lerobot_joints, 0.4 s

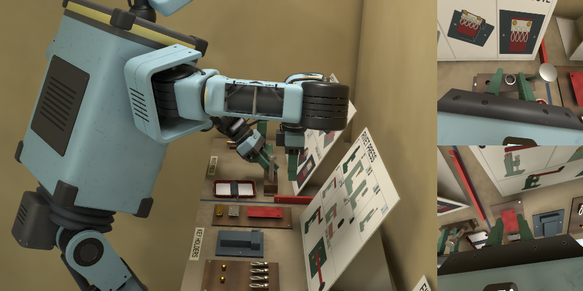R joints 123 65 -111 131 -95 78 -77, 369 -280 141, 1 0 -100, -60 -80 0, 30. L joints 77 21 -85 106 -153 56 -136, 472 -71 55, 47 -53 -71, -75 -67 1, 31. Torso joints 441. Base. Camera -609 -1431 781, 51 78 -35, 84 -54 1
{"right_j1.pos": 122.8, "right_j2.pos": 65.0, "right_j3.pos": -111.2, "right_j4.pos": 131.2, "right_j5.pos": -95.1, "right_j6.pos": 78.1, "right_j7.pos": -77.1, "right_grip.pos": 27, "left_j1.pos": 77.0, "left_j2.pos": 20.7, "left_j3.pos": -84.8, "left_j4.pos": 106.3, "left_j5.pos": -153.4, "left_j6.pos": 55.9, "left_j7.pos": -135.8, "left_grip.pos": 28, "t1.pos": 440.8, "forward.pos": 0.0, "left.pos": 0.0, "turn_left.pos": 0.0}

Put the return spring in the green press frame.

{"right_j1.pos": 122.8, "right_j2.pos": 65.0, "right_j3.pos": -111.3, "right_j4.pos": 131.2, "right_j5.pos": -95.1, "right_j6.pos": 78.0, "right_j7.pos": -77.1, "right_grip.pos": 27, "left_j1.pos": 76.9, "left_j2.pos": 20.3, "left_j3.pos": -84.8, "left_j4.pos": 105.5, "left_j5.pos": -153.4, "left_j6.pos": 55.5, "left_j7.pos": -135.9, "left_grip.pos": 0, "t1.pos": 440.9, "forward.pos": 0.0, "left.pos": 0.0, "turn_left.pos": 0.0}
